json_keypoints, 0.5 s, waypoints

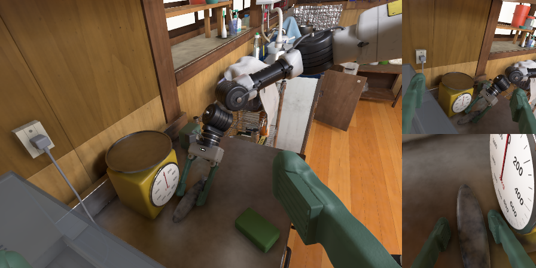R 682 117 21, 3 74 -67, 100 -4 0, 57. L 470 392 419, 76 -64 -14, -64 -77 1, 124. Camera 424 431 513, 44 -70 -56, -87 -48 -8
{"right": {"points": [678.7, 27.4, 100.7, 644.1, 118.3, 20.7, 720.7, 114.9, 20.4]}, "left": {"points": [379.1, 469.0, 435.1, 423.8, 337.3, 419.3, 516.3, 447.6, 417.8]}}

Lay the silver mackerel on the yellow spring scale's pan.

{"right": {"points": [678.4, 26.4, 97.7, 654.2, 116.9, 17.7, 709.8, 114.4, 17.4]}, "left": {"points": [379.3, 469.1, 435.1, 423.9, 337.4, 419.3, 516.5, 447.7, 417.8]}}
